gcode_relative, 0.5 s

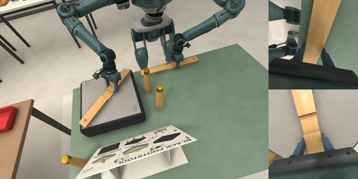R 461 -400 126, 19 -19 -96, -70 -72 1, 50. L 310 60 13, 0 0 -100, 100 1 0, 50. Base. Camera 958 -282 752, -58 1 -81, 21 97 -14

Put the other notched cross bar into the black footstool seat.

T1 G91 G1 X0.3 Y-0.3 Z-3.8 A0.4 B0.2 C0.0 S69.6
T2 G91 G1 X0.0 Y0.0 Z0.0 A0.0 B0.0 C0.0 S39.7
